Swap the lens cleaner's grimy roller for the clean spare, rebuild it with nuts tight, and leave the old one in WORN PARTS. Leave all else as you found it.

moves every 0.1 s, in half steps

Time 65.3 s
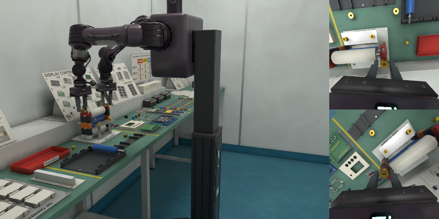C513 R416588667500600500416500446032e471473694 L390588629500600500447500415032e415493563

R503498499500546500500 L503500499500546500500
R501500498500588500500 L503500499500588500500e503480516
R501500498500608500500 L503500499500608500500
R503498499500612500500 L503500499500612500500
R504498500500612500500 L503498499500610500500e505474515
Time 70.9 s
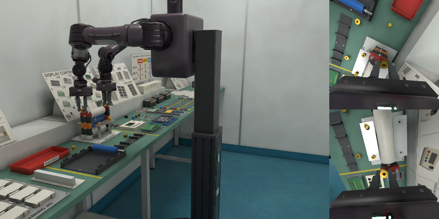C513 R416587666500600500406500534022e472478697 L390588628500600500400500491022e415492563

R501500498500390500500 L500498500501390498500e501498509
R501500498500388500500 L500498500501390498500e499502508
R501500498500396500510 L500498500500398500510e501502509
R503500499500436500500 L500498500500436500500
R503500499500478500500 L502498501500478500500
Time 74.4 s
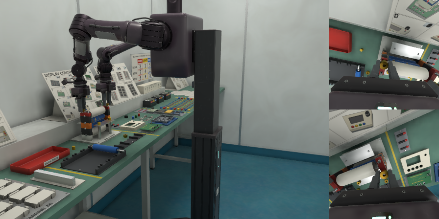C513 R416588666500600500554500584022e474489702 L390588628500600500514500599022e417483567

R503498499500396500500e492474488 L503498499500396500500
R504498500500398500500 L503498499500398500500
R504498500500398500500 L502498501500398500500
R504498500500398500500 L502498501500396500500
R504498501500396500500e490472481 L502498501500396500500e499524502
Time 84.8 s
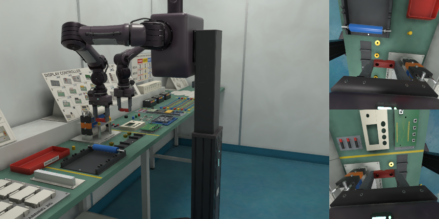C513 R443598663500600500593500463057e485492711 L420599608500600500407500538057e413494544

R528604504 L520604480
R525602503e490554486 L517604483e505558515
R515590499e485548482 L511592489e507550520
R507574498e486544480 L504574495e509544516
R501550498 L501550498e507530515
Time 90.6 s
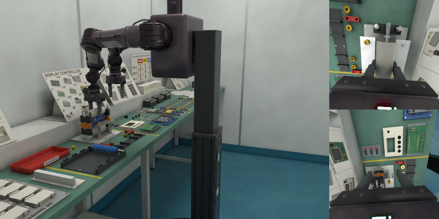C513 R428579682500600500593500463070e489482713 L403599647500600500407500538043e422496583

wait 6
R503498497
R504500495 L501498496
hold
R501498496
hold
L501496496
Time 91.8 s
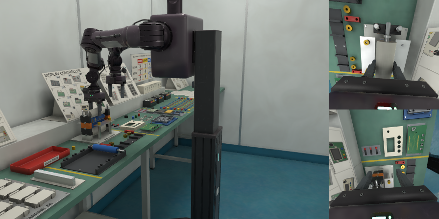C513 R428579682500600500593500463070e489482713 L403599647500600500407500538043e422496583

L501482496
L501464496
L501440496
L502424494500498500500
L506430485500492500500
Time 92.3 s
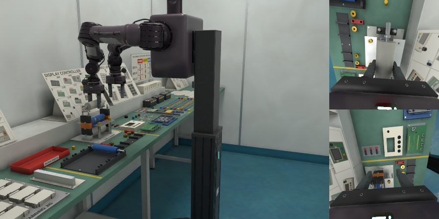C513 R428579682500600500593500463070e489482713 L403585647500600500407500537043e421489580

L511448472500486500500
L517470449500472500500e481484452
L524488424500456500500e479482437
L529496406500446500500e478490417
L533498395501440498500e480506401
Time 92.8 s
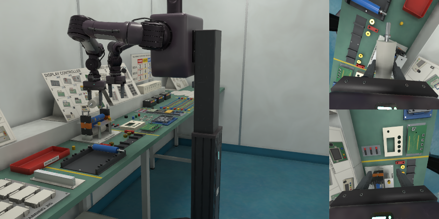C513 R428580682500600500593500463070e489481713 L409580629499600500400499500043e415484563

L534502393501440498500e485520396
L533506395498442499500e493526404
L529514395498446499500e502524404
L524522396500450500500e510518405
L520530396500456500500
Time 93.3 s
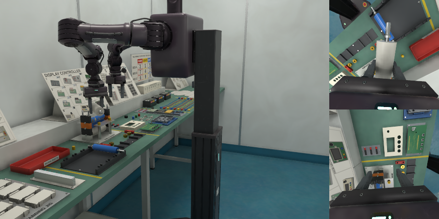C513 R428579682500600500593500463070e489481713 L416585600499600500413500450043e415489534

L517536397501460498500
L514538399499462497500
L516538401498462499500
L516538401499462502500
L516538401500462500500
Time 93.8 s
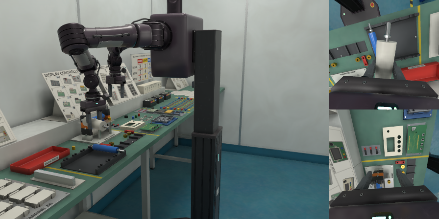C513 R428579682500600500593500463070e489481713 L420596572500600500438500422043e424495508

L516538401500464500500e555504422
L513538402500464500500
L511530421500470500500
L510520444498478499500
L507508471498488499500
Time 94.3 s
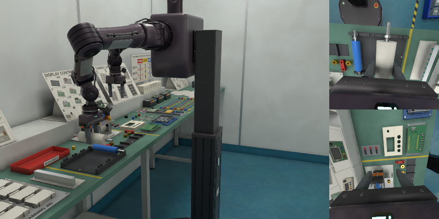C513 R428579681500600500593500463070e489481713 L422605551500600500461500408043e439497491

L504502491500496500500
hold
hold
hold
hold
L503496503
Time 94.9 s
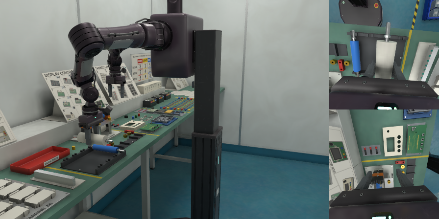C513 R428579682500600500593500463070e489481713 L422605551500600500462500408043e440497490

L502496505
hold
hold
hold
L499514502
L495534502
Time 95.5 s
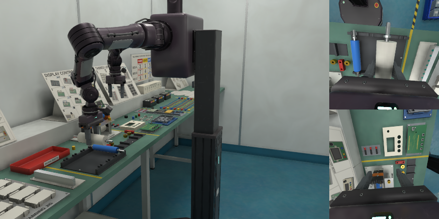C513 R428579682500600500593500463070e489481713 L422607551500600500462500408043e439497491

L490556505
L485572505499498502500
L490570505
L497554503e477518528
L502536501
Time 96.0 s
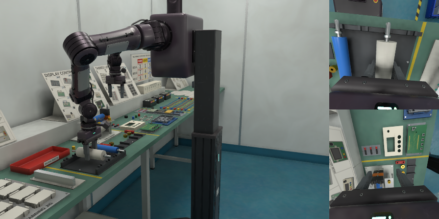C513 R428580682500600500593500463070e489481713 L419624552500600500463500407043e432504499

L502522501
L503510499
hold
hold
hold
L502498501
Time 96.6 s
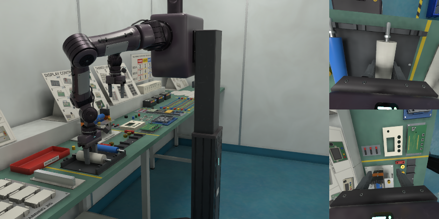C513 R428579682500600500593500463070e489481713 L419627552500600500463500407043e431505500

hold
hold
hold
L502496501
hold
hold
hold
L502498501500500500515
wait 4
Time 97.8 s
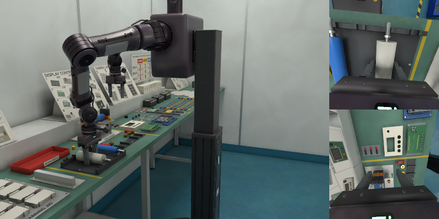C513 R428579682500600500593500463070e489481713 L419627552500600500463500407057e431505500

hold
R499500497 L504494500
R486500486 L504476500
R470500472 L502456501500502500500
R452500456 L501432509500508500500
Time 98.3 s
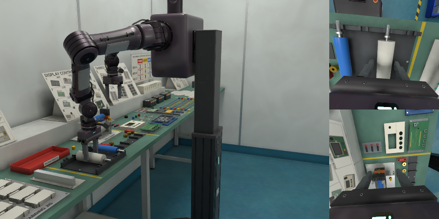C513 R423580677500600500593500462070e485482710 L419621552500600500461500408058e433503498

R442502449 L500416522500516500503
R447506453 L498418544500534500500
R462514464 L497428565500552500505e466476534
R481534482 L497432578500560500500e454472555
R495552496 L497432582498562499508e452474559
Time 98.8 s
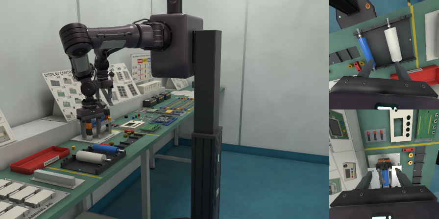C513 R412586668501600500593499463070e473486699 L418600568500600501427500432066e429496502

R502566501 L497432582498564499500e456474567
R502566501 L496434584500564500500
R504550500 L493438583500562500500
R503526499 L486444584500560500504
R502510501 L477456590500556500500e470470587
